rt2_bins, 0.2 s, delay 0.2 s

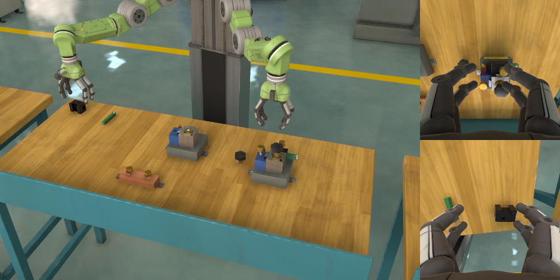R 489 -311 98, 0 0 -100, 10 -99 0, 92, tips 18 -54 147, 18 54 147, -18 54 147, -18 -54 147. L 379 500 175, 0 0 -100, -18 98 0, 48, tips 19 32 147, 18 -32 147, -18 -32 147, -18 32 147. Base. Camera 1568 998 991, -69 -44 -57, -52 85 -2

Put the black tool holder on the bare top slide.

0 128 128 128 128 128 128 69 128 128 128 128 128 128 128 128 128 128 128 128 128 128 128 128 128 128 159 128 128 128 128 128 128 128 128 128 128 128 128 120 122 126
